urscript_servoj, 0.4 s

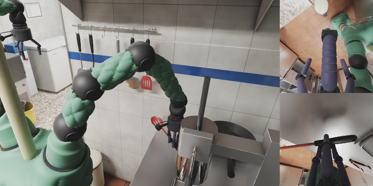R joints 42 11 28 92 -27 41 -3, 363 -510 75, -7 1 -100, -32 -95 2, 32. L joints -5 -15 -3 111 -20 88 6, 313 290 454, 0 0 -100, 0 -100 0, 102. Torso joints 319. Camera -406 -622 762, 83 32 -47, 36 -93 0
servoj([0.7305, 0.1894, 0.4961, 1.6091, -0.4684, 0.7189, -0.0563]) # right
rq_move(176) # right
servoj([-0.0838, -0.2546, -0.0437, 1.9410, -0.3498, 1.5319, 0.1043]) # left
rq_move(0) # left
set_torso([0.319])

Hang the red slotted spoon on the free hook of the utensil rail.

servoj([0.6169, 0.0090, 0.4732, 1.7624, -0.4264, 0.7043, -0.3042]) # right
rq_move(199) # right
servoj([-0.0830, -0.2542, -0.0435, 1.9407, -0.3493, 1.5311, 0.1036]) # left
